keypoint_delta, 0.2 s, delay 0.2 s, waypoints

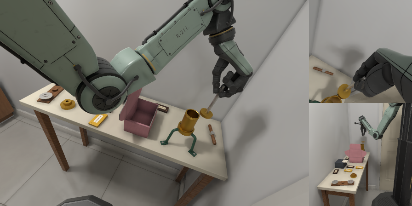R 270 224 400, 1 100 0, 94 -1 -35, 0, tips 20 45 148, 31 60 150, 7 64 150, -14 51 67. Base. Camera 555, 11 62 78, 98 -18 0

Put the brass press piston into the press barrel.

R462497520494500500504500500t500512496i498495498m501494497r500500500 B500500500
